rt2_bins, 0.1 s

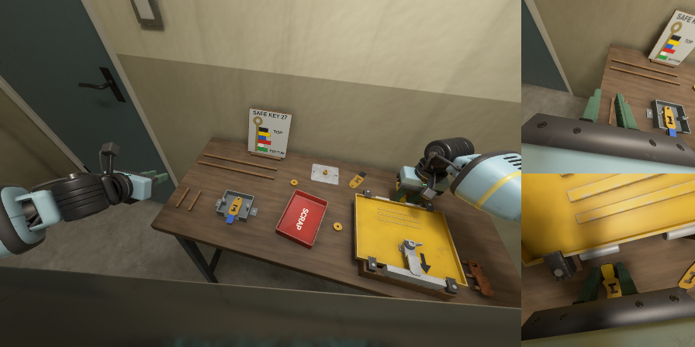R 527 -431 862, 0 0 -100, 22 97 0, 31. L 473 322 978, 78 -15 -60, -19 -98 -1, 26. Base. Camera 115 6 1422, 66 5 -75, 7 -100 0

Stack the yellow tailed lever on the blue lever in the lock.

0 128 128 128 128 128 126 255 128 128 128 128 128 128 195 128 128 128
